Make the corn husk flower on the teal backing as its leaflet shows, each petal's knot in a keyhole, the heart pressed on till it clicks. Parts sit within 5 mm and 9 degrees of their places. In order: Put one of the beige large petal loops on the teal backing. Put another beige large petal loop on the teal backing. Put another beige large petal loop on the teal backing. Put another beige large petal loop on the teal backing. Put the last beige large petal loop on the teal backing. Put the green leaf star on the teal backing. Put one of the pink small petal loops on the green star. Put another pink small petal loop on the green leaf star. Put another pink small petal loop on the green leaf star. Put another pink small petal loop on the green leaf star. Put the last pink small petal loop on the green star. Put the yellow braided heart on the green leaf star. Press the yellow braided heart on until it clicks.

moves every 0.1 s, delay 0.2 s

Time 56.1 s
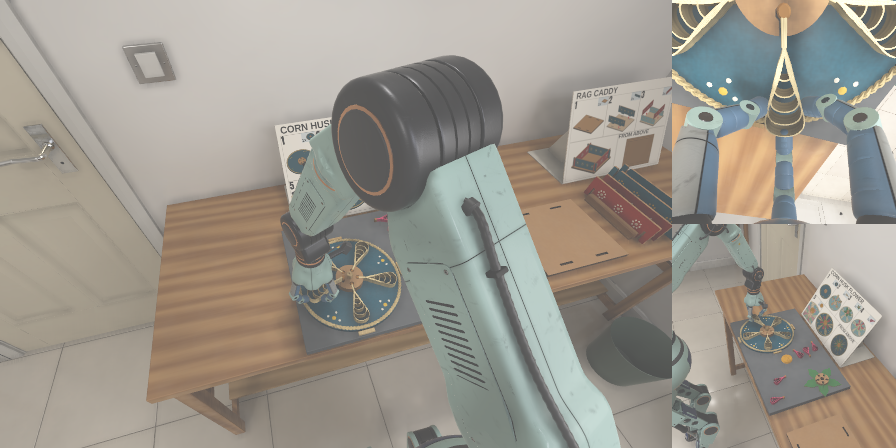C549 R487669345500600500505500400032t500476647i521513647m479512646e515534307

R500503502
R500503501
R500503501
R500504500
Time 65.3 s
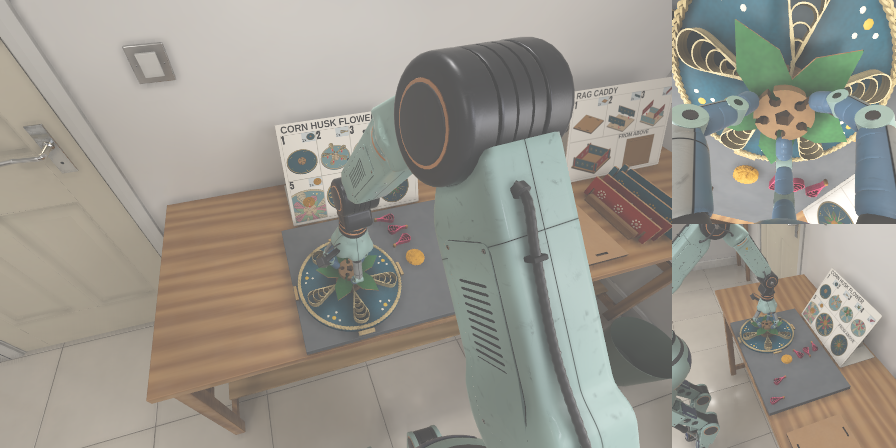C549 R508663360500600500475500597052t500466646i529517647m471517646e528532311

R500505500
R500507500
R500508500
R500509500
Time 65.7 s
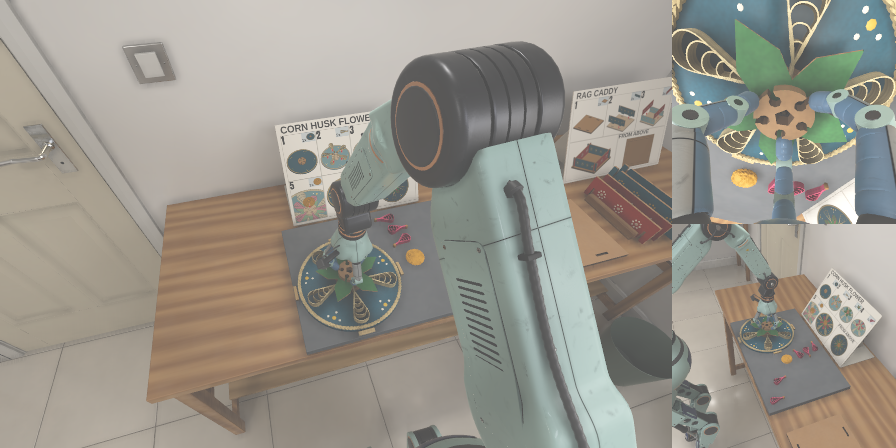C549 R508666360500600500475500597052t500466646i529517647m471517646e527533312

R500508500i483490494m516489494
R500506500
R500504500
hold
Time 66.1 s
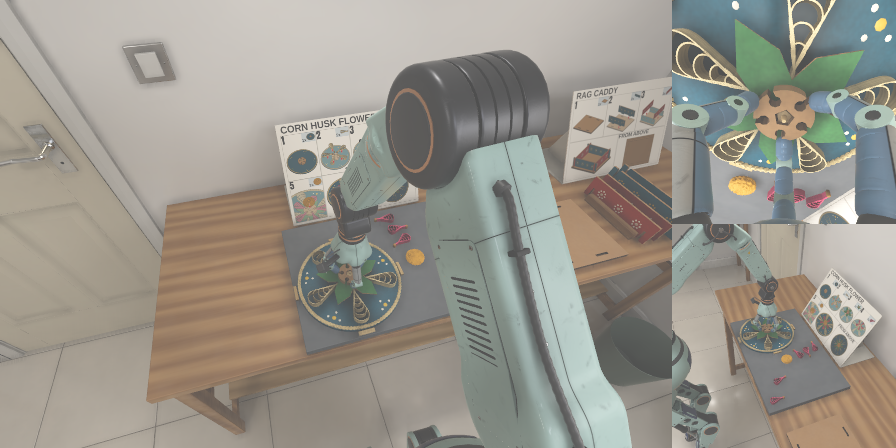C549 R508669360500600500475500597052t500466646i529517647m471517646e527535314

hold
Rt500507498i492494497m509495497
Rt500501500i499500500m501500500
Rt500498500i502501500m498501500
Rt500496500i503502500m496502500
Rt500494500i505503500m495503500
Ri505502500m495503500
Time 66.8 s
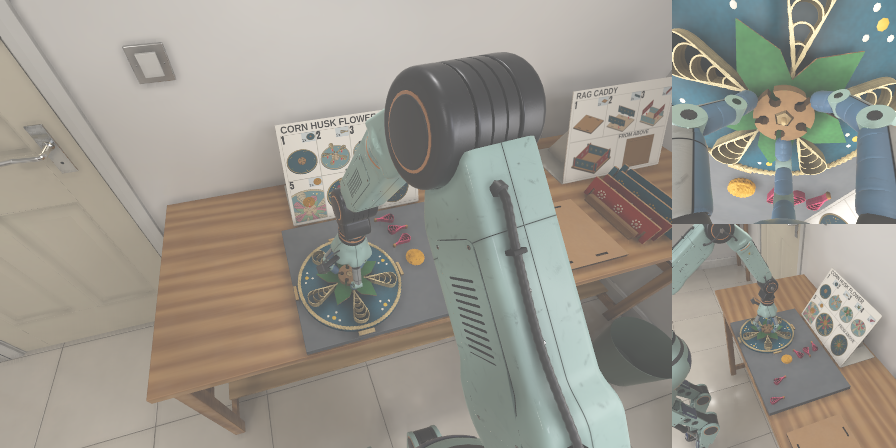C549 R508670360500600500475500597056t500464647i531519647m469517647e526536314

Ri505502500m496503500
Rt500499500
R500497500i501500500
R500491500m500501500
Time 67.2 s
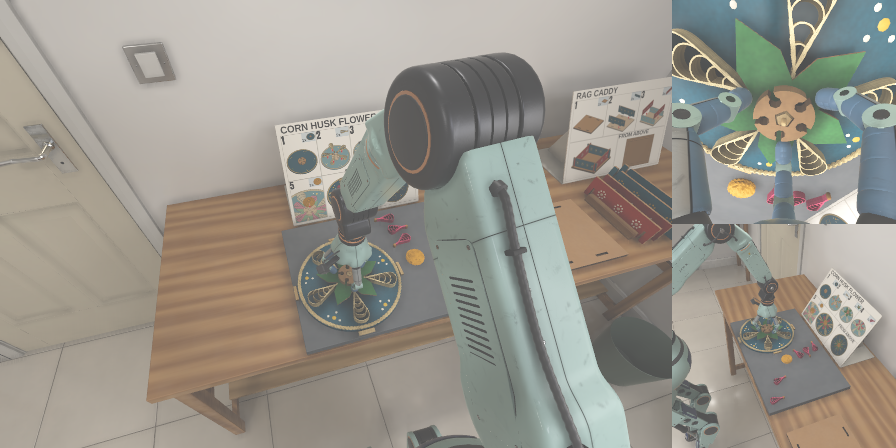C549 R508670360500600500475500597066t500459647i536521646m464520646e526536314

R504487503t500512500i490494500m510494500
R511484509m510494500
R522487519500501500500t500512500i490494500m510494500
R534494529500502500500t500502500i498499500m502499500
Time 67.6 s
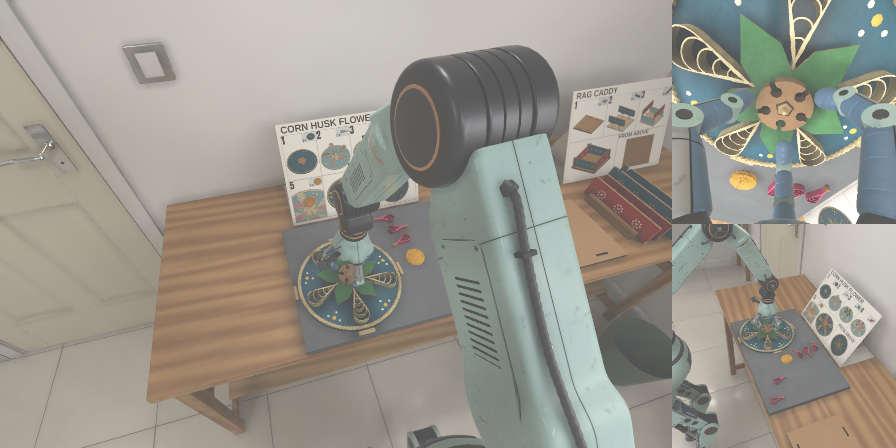C549 R510666361500600500474500597058t500464647i532519647m468519647e528534313

R542499536500502500500t500506498i493496498m507496498
R544501538500502499500t500503500i496498500m504498500
R545501538500503499500
R545502538501503500500t500501500i499499500m501499500
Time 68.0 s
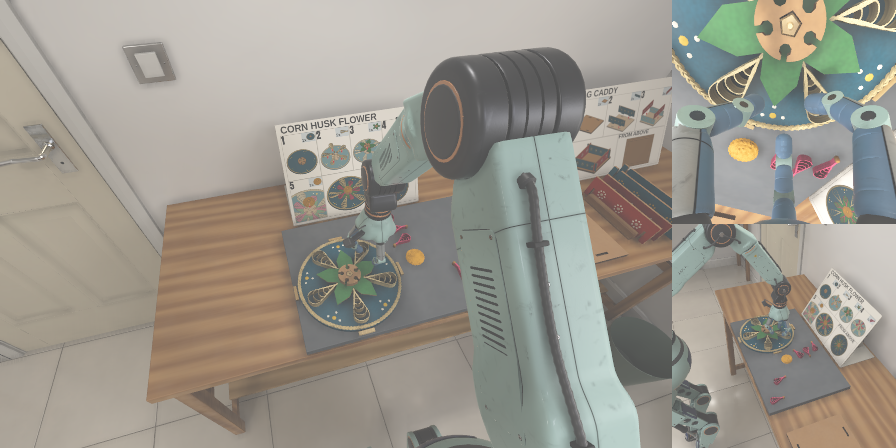C549 R525663374499600500477500597040t500473646i525514646m475514646e535535316

R543507537501502500500t500507498i491495497m508495497
R538515533501502499500t500503499i497498499m503498499
R528518523t500506498i493496497m507496497
R515515512t500496502i504502502m497502502
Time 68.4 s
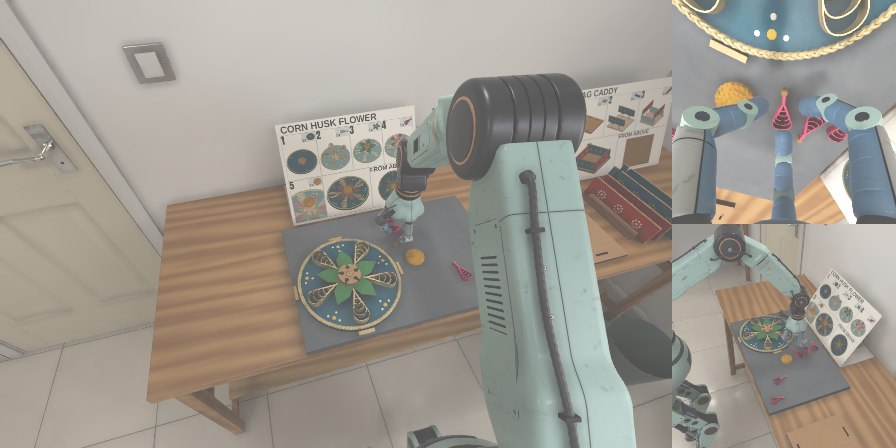C549 R544666390499600500480500598029t500477645i519511645m480511645e544544324

R505509505
hold
R500500500500500500500
hold
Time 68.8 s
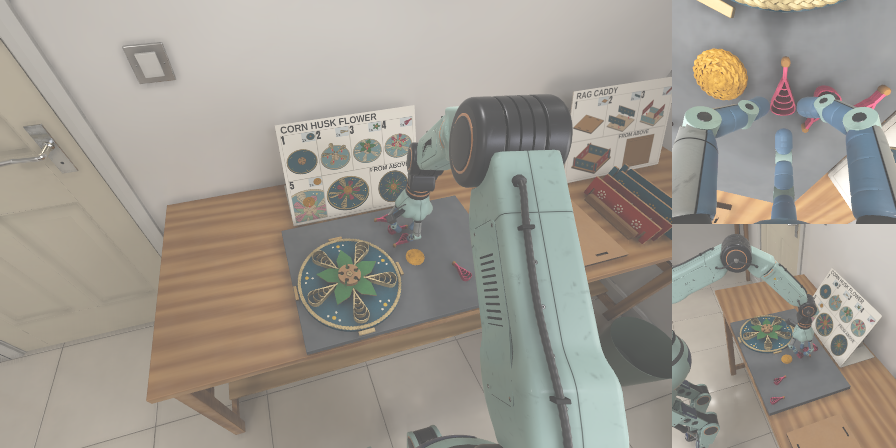C549 R550671395500600500481500598032t500475647i521512646m480512646e548552330

hold
R499502499
R499505497
R500510498500499500500
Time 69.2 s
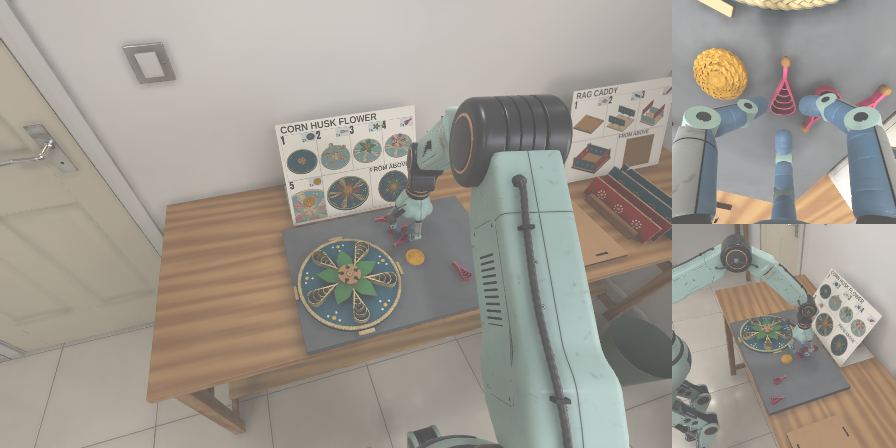C549 R550671395500600500481500598034t500475647i522512647m479512646e548552330

R500513499
R500511500
R500507500t500506500i496498500m504498500
hold
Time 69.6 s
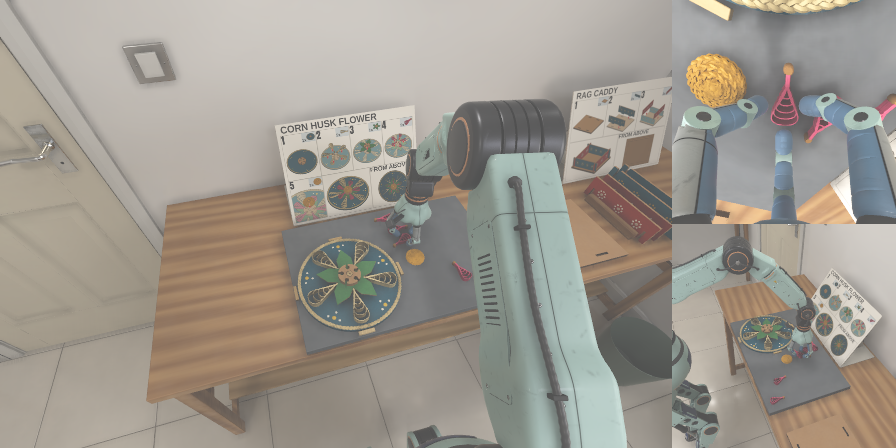C549 R550675395500600500481500598034t500475647i522512647m479512646e548554331

Rt500506499i496498500m504498500
Rt500506500i495498500m504498500
Rt500506500i496498500m504498500
Rt500501500i498499500m502499500
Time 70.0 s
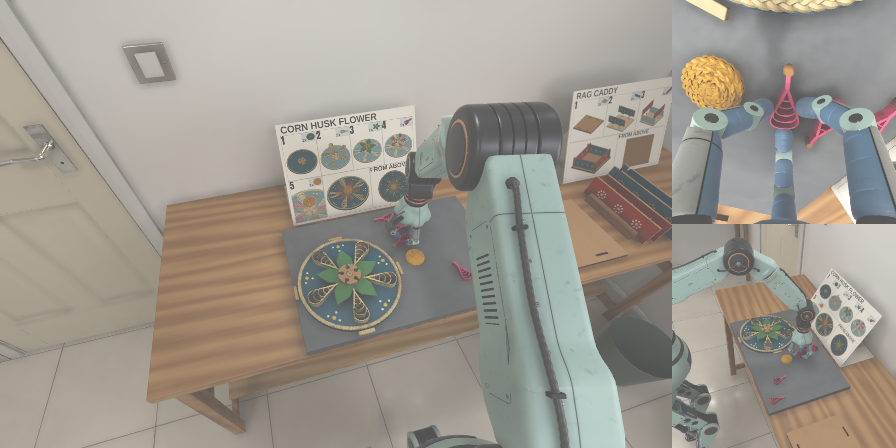C549 R550677395500600500481500598025t500481647i518510647m482510647e548555331

Rt500503498i496497498m504497498
Rt500506496i491494495m508495495
R500500500t500509496i488493494m511493494
R500495500i489494494
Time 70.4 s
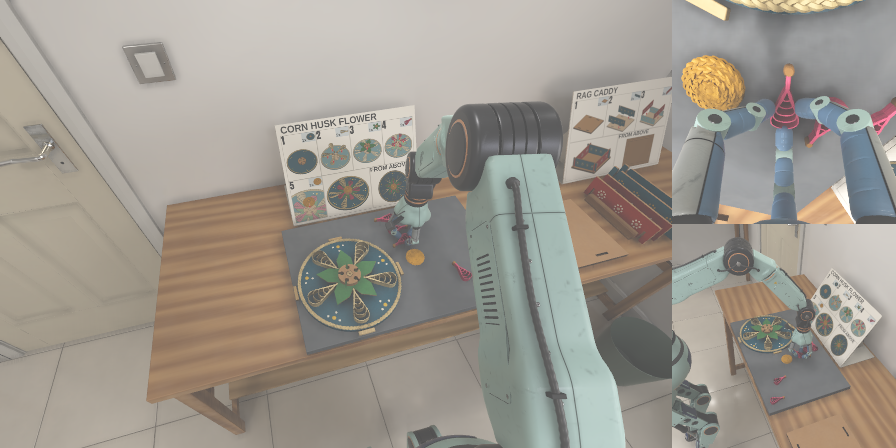C549 R550676395500600500481500598022t500482647i517510647m483510647e548555331

R499488499t500508496m510494495
R496477496500501500500
R491470491i490494495
R479475481500502500500
